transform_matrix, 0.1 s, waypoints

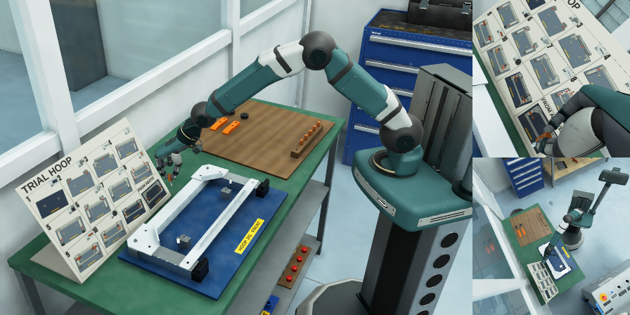R 678 -239 950, -1 0 -100, 93 -38 -1, 0, tips 15 36 124, 16 58 125, 7 45 63. Base. Camera 817 875 1746, -25 -80 -55, -95 30 1
matrix: 0.375 0.927 -0.010 0.678 0.927 -0.375 -0.001 -0.239 -0.005 -0.008 -1.000 0.950; gripper: 0.000; thumb: 0.015 0.036 0.124; index: 0.016 0.058 0.125; middle: 0.007 0.045 0.063
base: 0.000 0.000 0.000

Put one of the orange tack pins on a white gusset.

matrix: 0.322 0.947 -0.003 0.705 0.947 -0.322 -0.005 -0.210 -0.005 -0.001 -1.000 0.950; thumb: 0.016 0.048 0.120; index: 0.018 0.046 0.121; middle: 0.006 0.044 0.063
